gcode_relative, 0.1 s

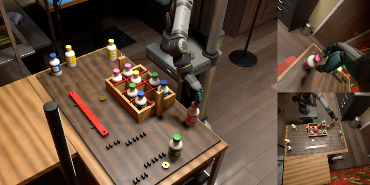R 319 413 154, 0 -1 -100, 0 100 -1, 36, tips 13 15 104, 20 64 105, 5 64 105. Base. Camera 992 979 977, -43 -59 -68, -81 58 0

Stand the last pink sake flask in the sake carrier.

G91 G1 X0.0 Y0.0 Z0.0 A0.0 B0.0 C0.0 S36.2
